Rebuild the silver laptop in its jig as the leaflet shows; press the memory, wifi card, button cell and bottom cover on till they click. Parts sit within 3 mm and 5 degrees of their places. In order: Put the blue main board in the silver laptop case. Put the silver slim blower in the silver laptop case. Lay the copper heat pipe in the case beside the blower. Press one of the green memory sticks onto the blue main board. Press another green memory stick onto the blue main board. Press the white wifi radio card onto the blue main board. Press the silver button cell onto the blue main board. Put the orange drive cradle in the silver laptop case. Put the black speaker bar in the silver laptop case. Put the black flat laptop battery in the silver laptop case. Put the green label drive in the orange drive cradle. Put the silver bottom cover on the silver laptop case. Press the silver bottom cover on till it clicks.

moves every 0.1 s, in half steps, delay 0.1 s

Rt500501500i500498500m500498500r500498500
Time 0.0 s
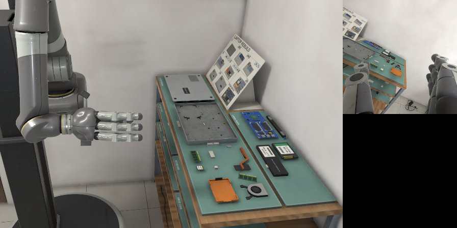C531 R477638472597507522523459412152t500408676i530590678m500590678r470590678e411540489

Rt500494496i500497500m500497500r500497500
Rt500510503i500480506m500480506r500480506
Rt500527509i500479506m500479506r500479506
Rt500530510i500479505m500479505r500479505
Rt500525506i500479503m500479503r500479503
Ri500479502m500479502r500479502
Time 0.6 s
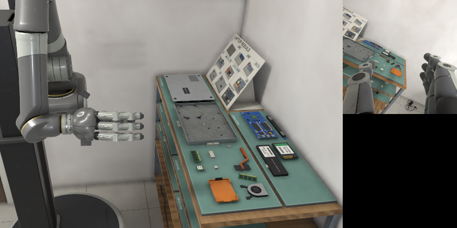C531 R477638472597507522523458412121t500425682i530569684m500569684r470569684e411540489

Rt500510501i500479501m500479501r500479501
Rt500510500i500484500m500484500r500484500
Rt500510500i500489499m500489499r500489499
Rt500511499i500492498m500492498r500492498
Rt500512498i500494498m500494498r500494498
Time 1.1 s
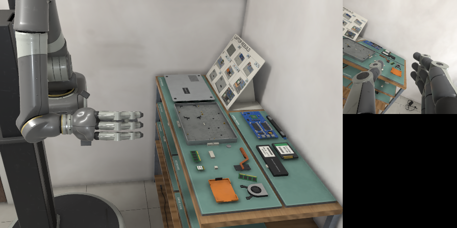C531 R477638472597507522523458412075t500444684i530543685m500543685r470543685e411540489

Rt500512497i500494498m500494498r500494498
Rt500512496i500494497m500494497r500494497
R500496500t500512495i500494497m500494497r500494497
R500486500t500512495i500494497m500494497r500494497e500486500
R500474500t500510496i500494497m500494497r500494497e500472497
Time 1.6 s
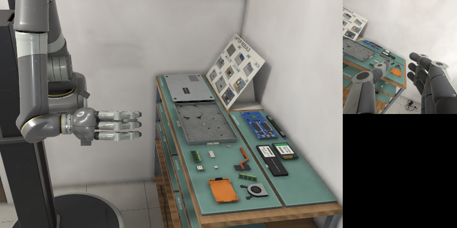C531 R477638472597507522523458412048t500461680i530532681m500532681r470532681e411539489

R500462500e502462499
R500452500t500504498e499456506
R500446500t500502499e497450513
R498452501e498456507
R500460500e500460500
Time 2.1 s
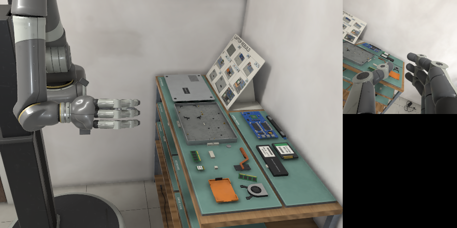C531 R477626472597507522523458412032t500471676i530527678m500527678r470527678e411529491

R500464500e501462494
R500460500e500460497
R500458500e500458500
R500460500e500460500
R500462500e500462497
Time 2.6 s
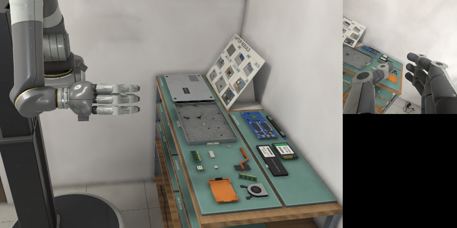C531 R477615472597507522523458412032t500471676i530527678m500527678r470527678e411517491

R500462500e500460497
R500460500e500460497
R501458502e500458500
R501462502e502462496
R500474500e503470487
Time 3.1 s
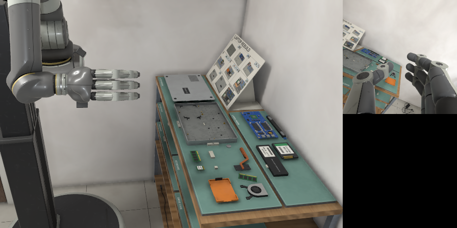C531 R477604472597507522523458412032t500471676i530527678m500527678r470527678e411506490

R499488498e501484489
hold
hold
hold
hold
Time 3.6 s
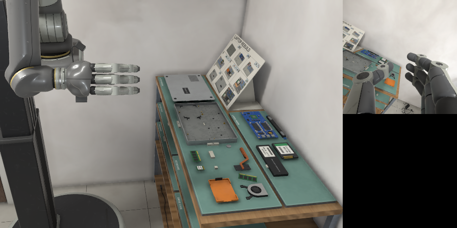C531 R477600472597507522523459412032t500471676i530527678m500527678r470527678e411502488

hold
B500500497
B500500488
B500500477
B500500467
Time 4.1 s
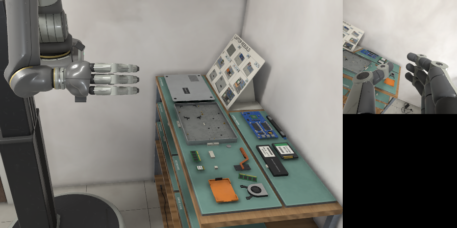C531 R476600471598507521522458412032t500471676i530527678m500527678r470527678e411502488

B500500457
B500500448
R499500498 B500500440
B500500434
B500500429
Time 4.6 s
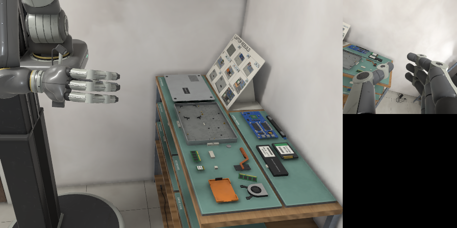C531 R463600456600507504506458409032t500471676i530527678m500527678r470527678e402502484

B500500425
B500500422
B500500421
B500500421
B500500424
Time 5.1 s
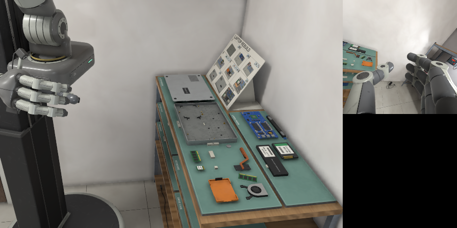C531 R436600437597507475480458411032t500471676i530527678m500527678r470527678e386502482

B500500427
B500500433
B500500439
B500500446
B500500455
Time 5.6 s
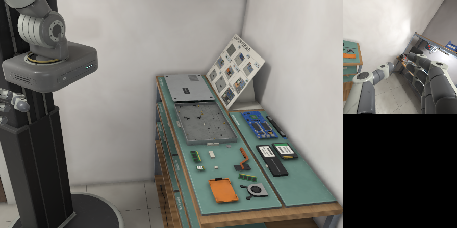C531 R408600427586507450457459420032t500471676i530527678m500527678r470527678e371502483

B500500465
B500500474
R503498500 B500500484
B501500495
R503500500 B509500500
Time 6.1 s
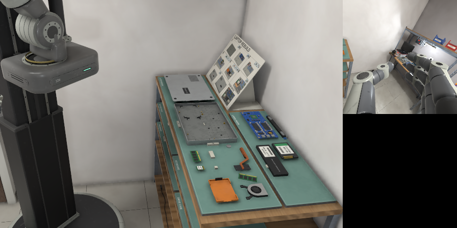C531 R394600425580507440447459426032t500471676i530527678m500527678r470527678e365502485

B521500501
B533500501
B544500501
B552500500
B558500500
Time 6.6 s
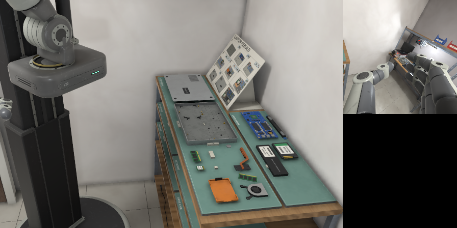C531 R405600417580507440447458426032t500471676i530527678m500527678r470527678e376502477

B562500500
B562500500
B560500500
B554500500
B546500500
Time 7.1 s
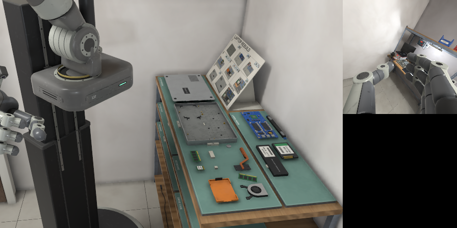C531 R432600397580507440447458426032t500471676i530527678m500527678r470527678e402502457

B536500500
B524500500
B511500500
B502500503
B499500508
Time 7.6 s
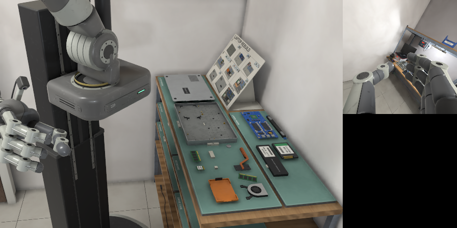C531 R446600386580507440448458426032t500471676i530527678m500527678r470527678e416502447

B500500515
B500500522
B500500528
B500500534
B500500540
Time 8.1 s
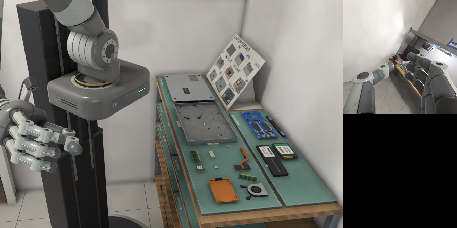C531 R453600387583507445452458422032t500471676i530527678m500527678r470527678e419502446

R503500500 B500500546
B500500551
B500500556
B500500561
B500500565
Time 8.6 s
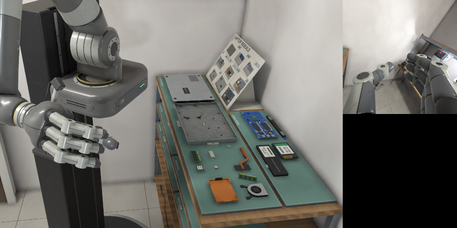C531 R472600393592507461467458415032t500471676i530527678m500527678r470527678e429502444

B500500569
R501500502 B500500573
B500500576
B500500578
B500500581
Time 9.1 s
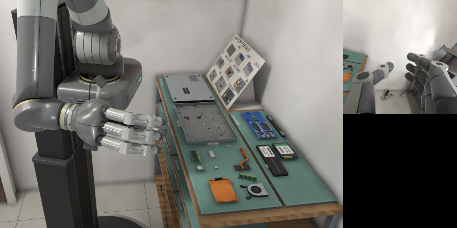C531 R500600406599507487491458409032t500471676i530527678m500527678r470527678e444502444

B500500583
B500500583
B500500584
B500500584
B500500583
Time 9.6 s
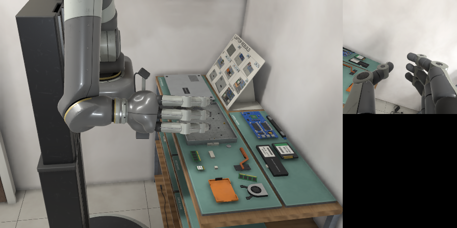C531 R525600431598507519520458411032t500471676i530527678m500527678r470527678e461502450

B500500582
B500500580
B500500579
B500500576
B500500572
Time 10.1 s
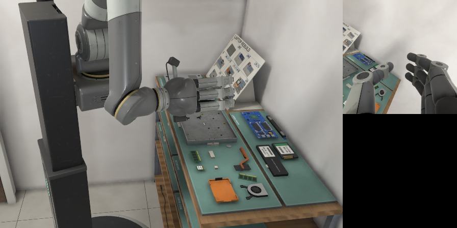C531 R542600462588507548546458422032t500471676i530527678m500527678r470527678e474502460

B500500569
B500500565
B500500560
B500500555
B500500550
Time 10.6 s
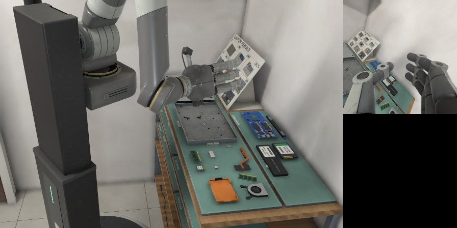C531 R548600491572507569565458436032t500471676i530527678m500527678r470527678e483502471

B500500545
B500500540
B500500533
R500500497 B500500527
B500500520
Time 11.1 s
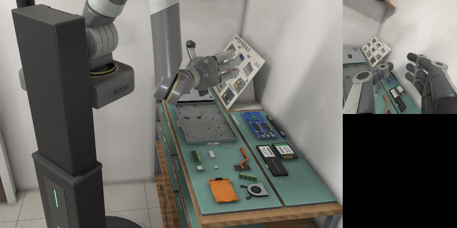C531 R547600509560507580574458448032t500471676i530527678m500527678r470527678e487502479

B500500514
B500500507
hold
hold
hold
R500502503
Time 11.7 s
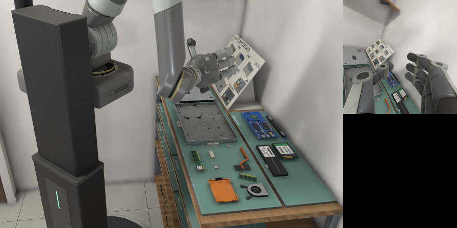C531 R547600514556507582577458451032t500471676i530527678m500527678r470527678e488502482

R498506507500496503500
R496512514498492507500
R494518521496488511500
R491524528494486512500
R489530532493482516500
